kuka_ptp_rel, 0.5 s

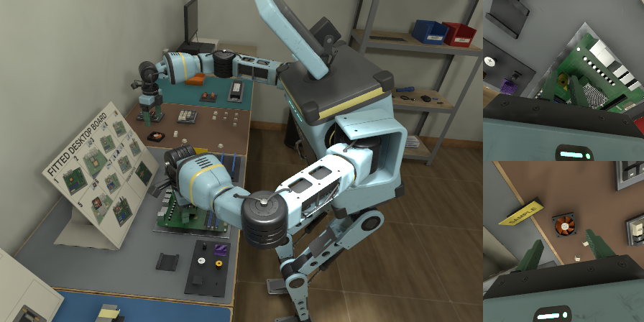R joints 118 35 -100 50 -83 85 -143, 652 -378 98, -1 0 -100, -40 -92 1, 82. L joints 105 36 -86 96 82 -89 -106, 520 174 56, -1 0 -100, 24 -97 0, 25. Torso joints 417. Base. Camera 491 896 764, -15 -81 -57, -99 14 7

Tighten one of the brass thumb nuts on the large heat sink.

R: PTP_REL {A1 0.18, A2 0.09, A3 0.03, A4 0.16, A5 -0.02, A6 0.09, A7 0.07}
L: PTP_REL {A1 -1.08, A2 -0.02, A3 1.77, A4 0.12, A5 -0.82, A6 -1.13, A7 59.26}
SET_torso({t1 -0.8})
